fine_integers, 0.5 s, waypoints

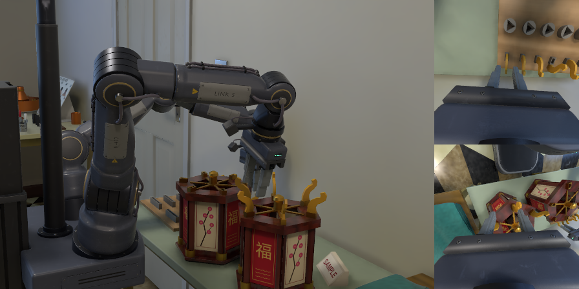R 321 -408 292, 0 29 -96, 1 96 29, 48. L 647 102 103, 0 0 -100, 1 100 0, 26. Base. Camera -312 -1381 642, 47 85 -22, 88 -48 2
32091,-40834,29238,154,31053,4663,4796,64682,10189,10337,-133,-31410,25,2617,0,0,0

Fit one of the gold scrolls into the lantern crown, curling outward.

32094,-40842,29235,157,31054,4665,4796,64705,10161,4861,-215,-31434,-61,2617,-6,-8,-3
